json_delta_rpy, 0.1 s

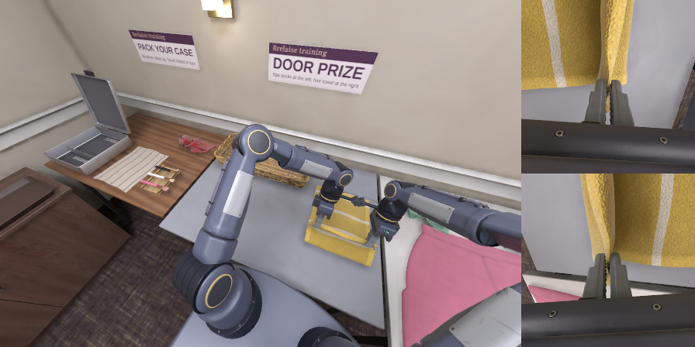R 444 -188 882, -35 -2 -94, 93 7 -35, 4. L 428 -4 883, -36 -3 -93, -93 -7 36, 5. Base. Camera 43 38 1518, 59 33 -74, 49 -87 0

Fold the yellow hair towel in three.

{"right": {"position": {"x": 11.2, "y": 1.2, "z": -10.0}, "rotation": {"roll": -0.1, "pitch": 1.3, "yaw": 0.0}, "grip": 0.00}, "left": {"position": {"x": 11.9, "y": 1.0, "z": -9.7}, "rotation": {"roll": 0.0, "pitch": 1.5, "yaw": 0.0}}}
